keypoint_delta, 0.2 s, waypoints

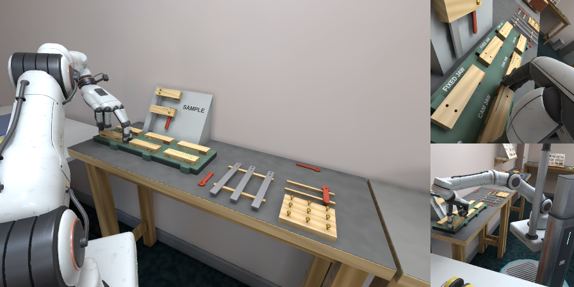R -399 345 795, 1 100 -5, 90 -3 -43, 125, tips 20 -5 177, 33 142 179, 9 141 178, -14 61 79, -31 60 72. Base. Camera 392, 3 42 91, 100 -6 0

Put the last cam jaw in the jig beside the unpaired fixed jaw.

R500505493513498506488504518t502518502i500491502m501492500r500500500l501500501 B500500500
